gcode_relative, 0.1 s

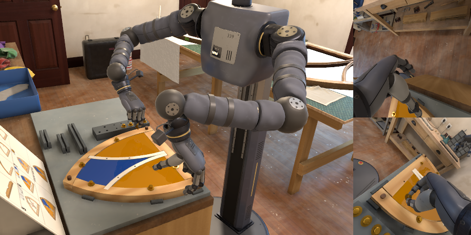R 391 -178 105, 0 3 -100, -5 100 3, 1, tips 15 36 124, 16 58 125, 7 45 63, -10 42 57, -22 41 52. L 585 290 200, 18 -29 -94, 49 -80 34, 84, tips 3 26 115, 21 -73 126, 2 -74 126, -10 -40 67, -22 -39 60. Base. Camera 1041 787 761, -59 -66 -47, -76 65 3

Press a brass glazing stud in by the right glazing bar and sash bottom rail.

T1 G91 G1 X-6.9 Y17.8 Z-3.7 A-0.4 B0.0 C-2.6 S0.0
T2 G91 G1 X0.0 Y0.0 Z0.0 A0.0 B0.0 C0.0 S83.4
